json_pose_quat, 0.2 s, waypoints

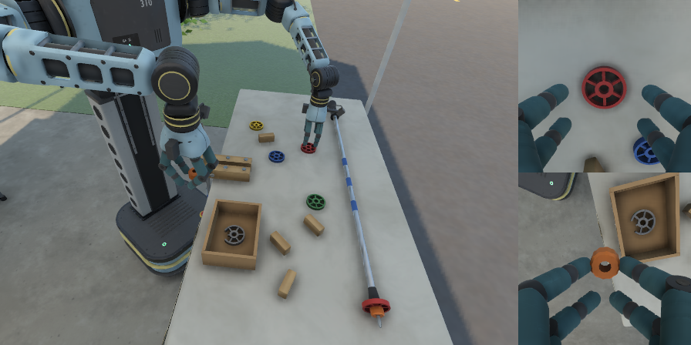R 524 -168 994, -4 0 -100, 91 40 -4, 22, tips 18 -19 131, 19 20 131, -19 12 129, -19 -12 129. L 515 364 821, 0 0 -100, 52 -85 0, 66, tips 18 42 131, 19 -41 131, -19 -41 131, -19 41 131. Base. Camera 881 -393 1399, -45 57 -69, 75 66 6
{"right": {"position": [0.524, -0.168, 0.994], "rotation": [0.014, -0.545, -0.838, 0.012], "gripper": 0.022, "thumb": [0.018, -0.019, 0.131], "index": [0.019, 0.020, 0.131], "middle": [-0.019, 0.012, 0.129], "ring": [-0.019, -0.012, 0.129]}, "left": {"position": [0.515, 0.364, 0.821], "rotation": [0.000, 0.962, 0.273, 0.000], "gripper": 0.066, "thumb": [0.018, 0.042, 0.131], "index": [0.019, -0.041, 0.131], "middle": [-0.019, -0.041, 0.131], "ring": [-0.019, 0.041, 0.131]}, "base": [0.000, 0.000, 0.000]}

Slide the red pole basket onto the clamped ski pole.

{"right": {"gripper": 0.007, "thumb": [0.018, -0.014, 0.130], "index": [0.019, 0.013, 0.129], "middle": [-0.019, 0.013, 0.129]}, "left": {"position": [0.514, 0.363, 0.812], "middle": [-0.019, -0.042, 0.131], "ring": [-0.019, 0.042, 0.131]}}
